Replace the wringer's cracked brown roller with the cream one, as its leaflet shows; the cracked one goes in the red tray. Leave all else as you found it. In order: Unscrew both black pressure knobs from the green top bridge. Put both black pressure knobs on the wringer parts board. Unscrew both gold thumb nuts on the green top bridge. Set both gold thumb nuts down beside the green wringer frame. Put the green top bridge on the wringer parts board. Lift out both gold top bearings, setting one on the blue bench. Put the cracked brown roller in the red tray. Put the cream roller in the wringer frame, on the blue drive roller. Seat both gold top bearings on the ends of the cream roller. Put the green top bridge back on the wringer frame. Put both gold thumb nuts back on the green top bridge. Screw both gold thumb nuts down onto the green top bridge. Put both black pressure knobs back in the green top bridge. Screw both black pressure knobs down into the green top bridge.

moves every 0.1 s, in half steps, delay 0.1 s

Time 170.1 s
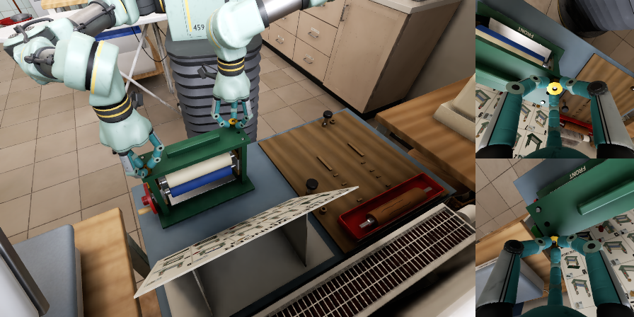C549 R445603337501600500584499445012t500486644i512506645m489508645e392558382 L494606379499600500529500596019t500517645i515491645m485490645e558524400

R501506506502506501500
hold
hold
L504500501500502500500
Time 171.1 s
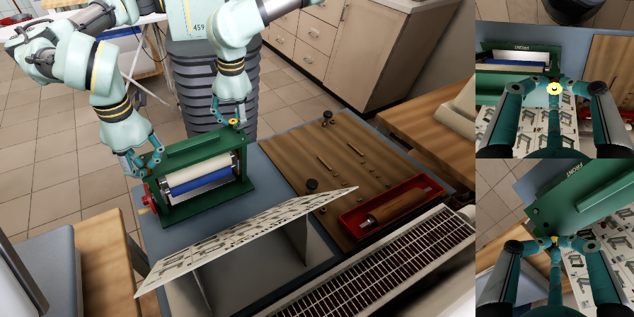C549 R445603337500600499583499444012t500486644i512506645m489508645e392558382 L495606379500600500550500587020t500517645i515490645m485489645e557523401

R499508504502422501500t500488503i511507502m488505502 L503500500500424500500t500502500i502499500m498499500
R499506504500382500500t500486504i512507503m487506503 L502500501500384500500t500503500i502498500m497498500
R500502503500360500500i507504502m489506503 L502498501500364500500t500503500i501498500m497498500
R502496504498352499500t500498501i502501501m497502501 L502496504500358500500m498499500
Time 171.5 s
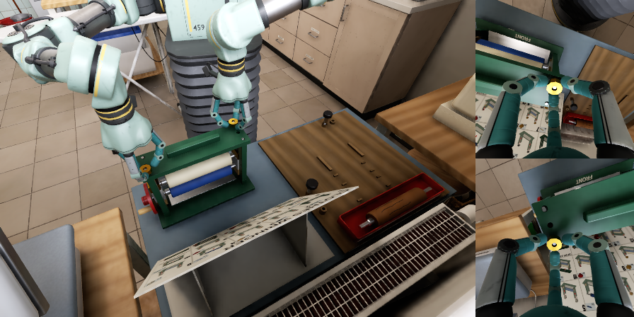C549 R445604338500600500599500487036t500473647i522513646m478513646e391555382 L495606378500600500507500600026t500521645i518489646m483488645e558525400

R502496504498350499500t500501500 L502496504500356500500i501499500
R500498503500350497500m502499500 L502496504500354500500t500502500i502499500m498500500
R502498501501350498500 L500498503500354500500t500503501i503499500m497500501
R502498501500350500500e506484499 L499498502500354500500m497500501
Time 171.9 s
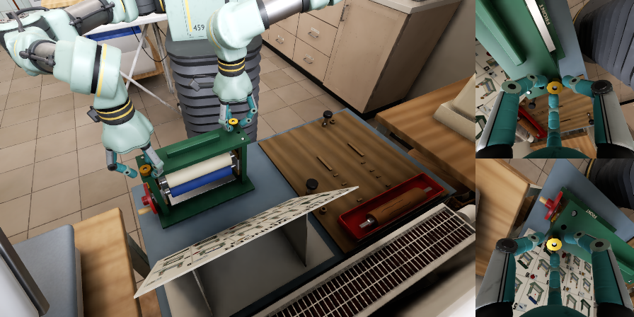C549 R445604338500600500573500568038t500473647i523513647m476514647e390550382 L495606378500600500430500571031t500523645i520488646m481487645e559527400

R502498501498350499500 L500498503500356500500t500502501i502499501m497500501
R500498503498350499500 L500496503500356500500
R500498503498350499500 L500496503500356500500t500501501
R500498503498350499500 L500498503500354500500i501500500
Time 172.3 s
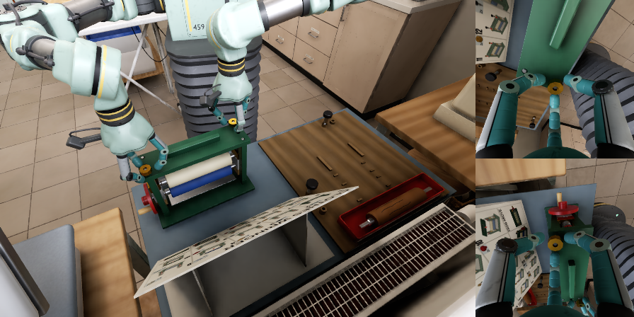C549 R445605338500600500494500600037t500473647i523513647m477513647e390546382 L495606378500600500400500495036t500526646i522487647m478487646e560530399

R500500503498350499500 L500498503500354500500
R502500504500348497500 L503498502500354500500
R502498504500348500500 L502498504500356500500
R500498503498350499500 L502496501500356500500
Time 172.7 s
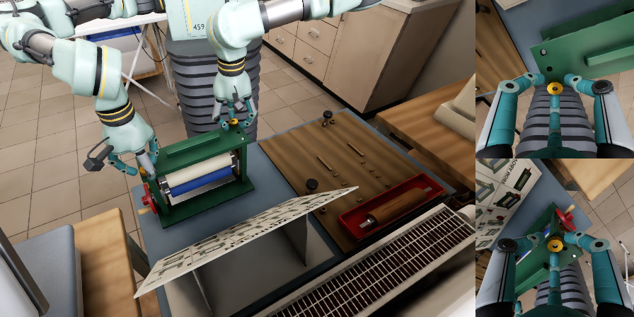C549 R445605338500600500419500559037t500473647i523513647m477513647e390542382 L495606378500600500439500421036t500526647i523487647m478487646e561534399

R500498503498350499500 L500496503500356500500
R500498503500350497500 L500498503501354498500
R500498503500350500500 L500498503501354498500
R502498501498350499500 L500498503501354498500
